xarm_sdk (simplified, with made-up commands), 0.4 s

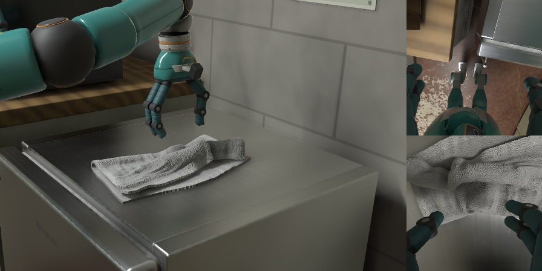R 655 -350 927, 4 -6 -100, -98 19 -5, 80, tips 0 -49 146, 12 48 147, -12 48 147. L 438 -27 1057, 0 0 -100, 0 -100 0, 126, tips 0 75 145, 12 -74 147, -12 -74 147. Camera -43 -1039 1256, 70 63 -34, 68 -74 3
right.set_servo_cartesian([655.5, -350.0, 927.4, -176.9, -3.0, -101.1])
right.set_gripper_position(537)
right.move_thumb(0.0, -49.0, 145.6)
right.move_index(11.5, 47.6, 146.6)
right.move_middle(-11.5, 47.9, 146.8)
left.set_servo_cartesian([438.3, -27.5, 1056.6, 180.0, 0.1, 0.0])
left.set_gripper_position(850)
left.move_thumb(0.0, 75.1, 145.4)
left.move_index(11.5, -74.0, 146.6)
left.move_middle(-11.5, -74.0, 146.6)

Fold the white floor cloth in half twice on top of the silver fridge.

right.set_servo_cartesian([651.8, -345.4, 921.2, -180.6, 0.0, -93.4])
right.set_gripper_position(541)
right.move_thumb(0.0, -49.5, 145.5)
right.move_index(11.5, 48.0, 146.6)
right.move_middle(-11.5, 48.3, 146.8)
left.set_servo_cartesian([438.3, -27.4, 1056.6, 180.0, 0.0, 0.0])
